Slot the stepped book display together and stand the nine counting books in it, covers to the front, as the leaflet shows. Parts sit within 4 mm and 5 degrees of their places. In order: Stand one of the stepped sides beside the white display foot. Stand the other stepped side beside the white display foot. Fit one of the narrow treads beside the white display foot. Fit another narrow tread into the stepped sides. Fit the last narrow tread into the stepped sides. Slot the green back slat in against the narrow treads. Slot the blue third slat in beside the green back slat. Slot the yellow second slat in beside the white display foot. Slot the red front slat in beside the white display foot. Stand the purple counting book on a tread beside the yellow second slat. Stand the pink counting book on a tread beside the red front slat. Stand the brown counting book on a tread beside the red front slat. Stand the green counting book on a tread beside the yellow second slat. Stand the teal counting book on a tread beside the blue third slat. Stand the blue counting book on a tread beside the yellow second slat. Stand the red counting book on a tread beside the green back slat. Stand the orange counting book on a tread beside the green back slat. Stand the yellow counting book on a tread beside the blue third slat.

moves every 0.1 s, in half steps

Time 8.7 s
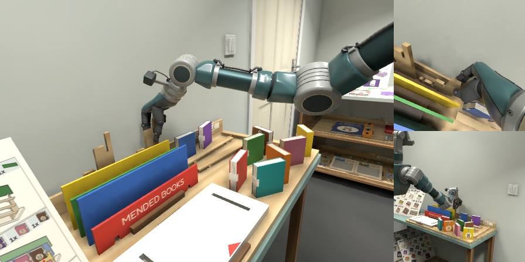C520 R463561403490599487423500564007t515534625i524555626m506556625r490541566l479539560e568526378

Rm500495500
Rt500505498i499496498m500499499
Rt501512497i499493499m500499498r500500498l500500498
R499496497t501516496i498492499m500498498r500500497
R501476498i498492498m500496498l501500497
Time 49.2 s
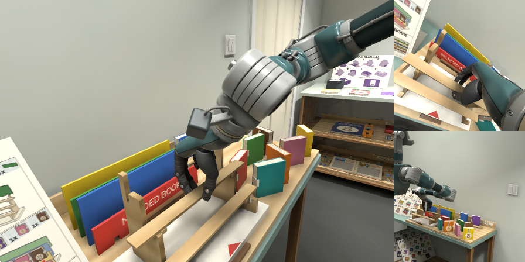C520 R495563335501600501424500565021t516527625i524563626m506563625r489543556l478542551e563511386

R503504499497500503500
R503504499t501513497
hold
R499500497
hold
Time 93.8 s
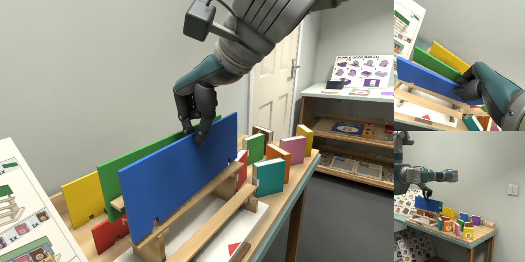C520 R495536336494600505429492570000t515537624i517553626m507545563r490542556l478542551e552475389

R501498498502506501500
R500496500502510501500
R498498499502508501500t503512496r500501500
R499498497
hold
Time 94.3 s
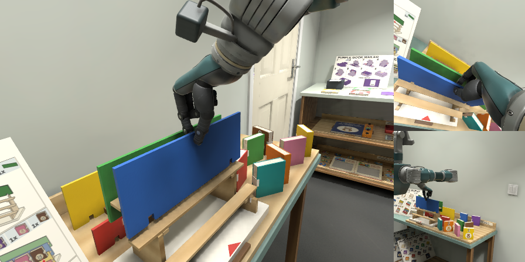C520 R495536336494600507432491573000t516537624i517553626m507545563r490543556l478542551e551475388

hold
hold
R499500497501498503500
R496502500504498506500
R495504502506496507500
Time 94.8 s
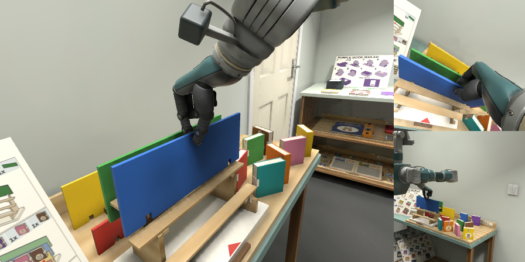C520 R494537337491599508432488572000t516537624i517553626m507545563r490543556l478542551e551475388

R495504502508496507500
R497504503506496507500
R497504501506496507500
R498508499504498506500
R499510497502500505500
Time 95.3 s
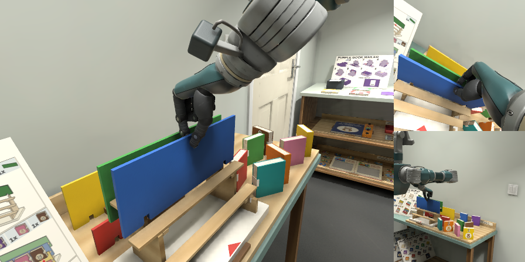C520 R493538338485598513430481569000t516537624i517553626m507545563r490543556l478542551e551476388

R500510496503500503500
R501510496503500503500
R501510496503500503500
R501510498503500503500
R501510498e497502497
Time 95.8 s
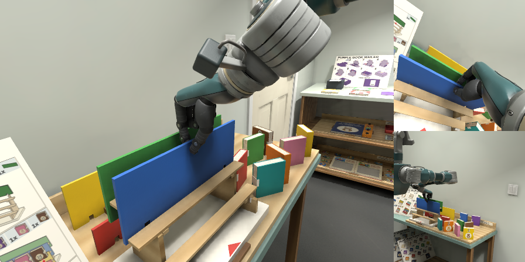C520 R493541338483597515431477569000t516537624i517553626m507545563r490543556l478542551e551478387

R501510498503500503500e497502497
R499510497e497504497
R499510497e499508497
R501510498502500501500e499508497
R501510498e497502497
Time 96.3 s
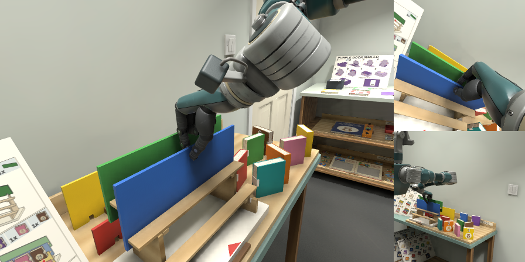C520 R493544338481597516431475568000t516537624i517553626m507545563r490543556l478542551e550479386

R501510498501500503500e499506497
R499510497e499506497
R501510496502500501500e499510497
R500510496502500501500e497506497
R500510496
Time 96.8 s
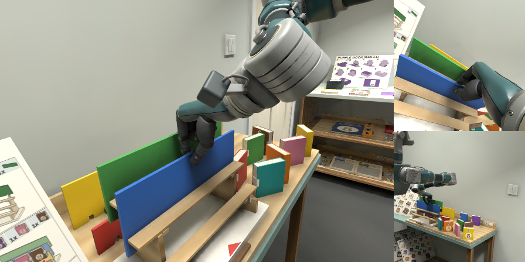C520 R493547338480597517432474568000t516538624i517553626m507545563r490543556l478542551e549481386

R501510498
R501508498502500501500
hold
R501498498500500500500
R501498498
